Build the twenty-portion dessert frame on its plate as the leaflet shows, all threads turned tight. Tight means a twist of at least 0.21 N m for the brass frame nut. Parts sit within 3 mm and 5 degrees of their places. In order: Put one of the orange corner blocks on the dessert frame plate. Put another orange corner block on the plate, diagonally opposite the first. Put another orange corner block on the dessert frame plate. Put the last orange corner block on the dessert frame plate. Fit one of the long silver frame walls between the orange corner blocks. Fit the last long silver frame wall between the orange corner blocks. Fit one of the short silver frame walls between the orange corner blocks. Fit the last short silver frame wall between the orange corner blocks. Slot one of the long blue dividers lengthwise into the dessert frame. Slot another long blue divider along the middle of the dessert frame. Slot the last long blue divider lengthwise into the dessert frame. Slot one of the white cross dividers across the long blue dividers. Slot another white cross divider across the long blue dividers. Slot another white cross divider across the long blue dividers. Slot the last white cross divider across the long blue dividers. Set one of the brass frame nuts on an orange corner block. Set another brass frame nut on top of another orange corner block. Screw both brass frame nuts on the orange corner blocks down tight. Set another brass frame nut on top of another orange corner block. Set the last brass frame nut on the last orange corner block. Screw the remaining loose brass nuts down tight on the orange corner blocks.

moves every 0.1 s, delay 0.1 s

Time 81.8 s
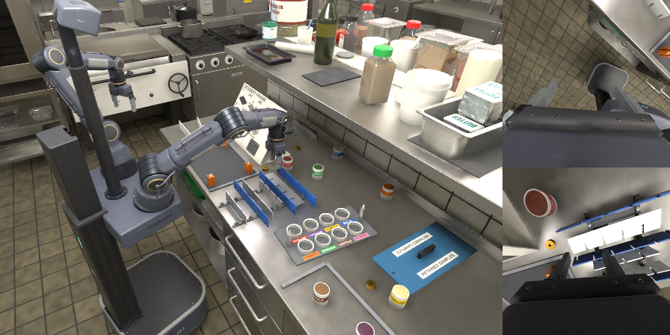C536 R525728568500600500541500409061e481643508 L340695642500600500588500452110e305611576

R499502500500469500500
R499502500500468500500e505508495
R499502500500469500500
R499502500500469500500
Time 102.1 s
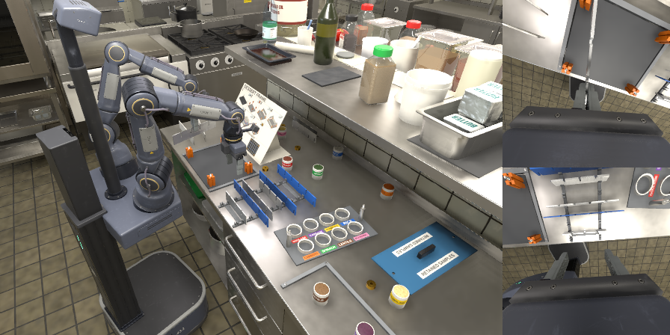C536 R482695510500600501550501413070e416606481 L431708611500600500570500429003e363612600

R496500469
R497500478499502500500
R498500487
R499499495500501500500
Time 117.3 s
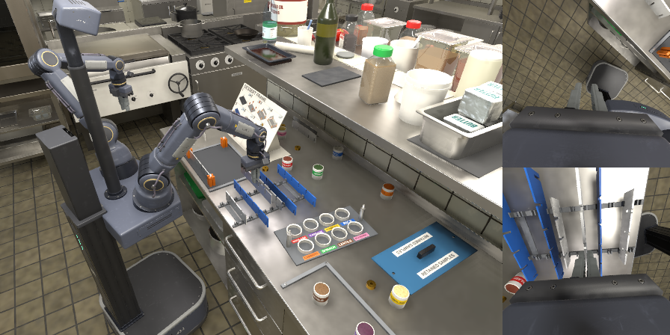C536 R501725538500600500413500450004e461621488 L340696642500600500588500453018e297615580

R485498548
R484499549
R485500548
R485499547
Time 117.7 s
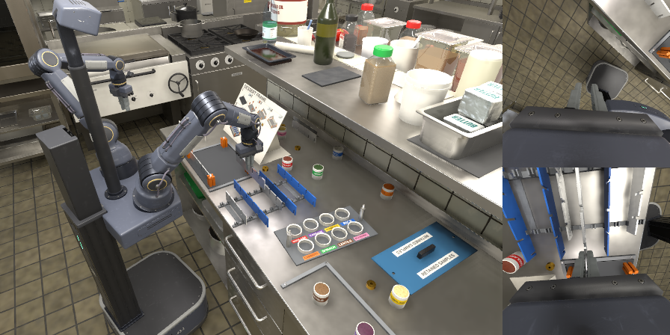C536 R495725560500600500413500450004e467625500 L340696642500600500588500453018e297615580

R485499547
R484499547e509513532
R485499548
R485499547
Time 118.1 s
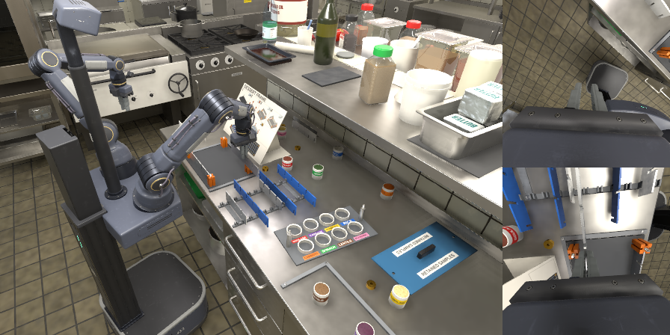C536 R488725581500600500413500450004e470630514 L340696642500600500588500453018e297615580

R484499549
R484499549
R485499547
R486499544e497518535
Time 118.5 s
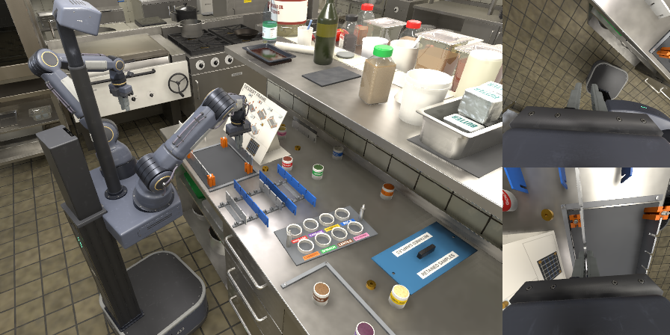C536 R482725603500600500413500450004e469636531 L340696642500600500588500453018e297615580

R488499538
R491501529
R494505517
R497508508
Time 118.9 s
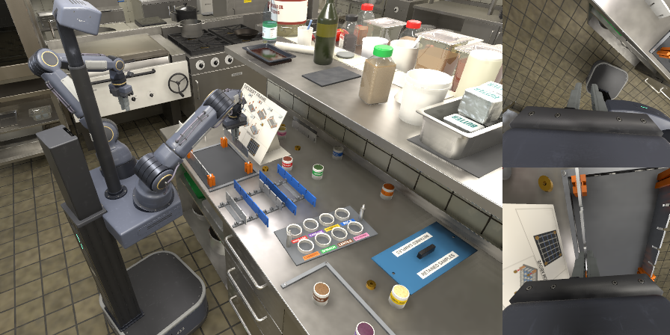C536 R478726616500600500413500450004e467642543 L340696642500600500588500453018e297615580

R499505502
R500501499
hold
hold
hold
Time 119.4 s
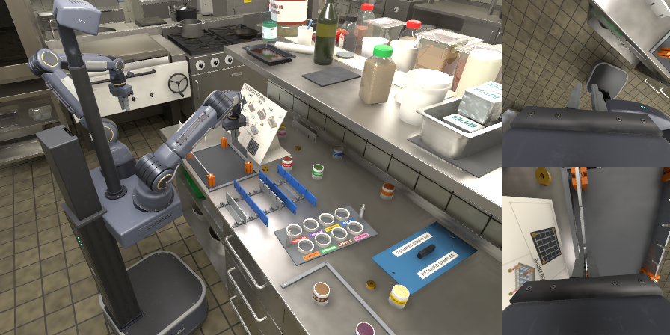C536 R478728617500600500413500450004e467643543 L340696642500600500588500453018e297615580

hold
hold
hold
R500499498
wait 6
R501503499500500501500
R501506499
R501508499
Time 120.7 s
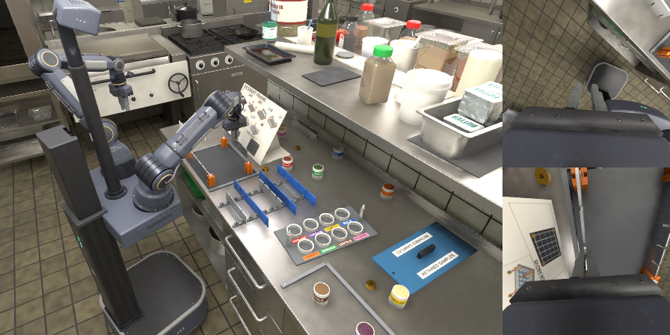C536 R478729617499600500413499450004e468644544 L340696642500600500588500453018e297615580

R500508499
R499507498
R500507498
R500508499
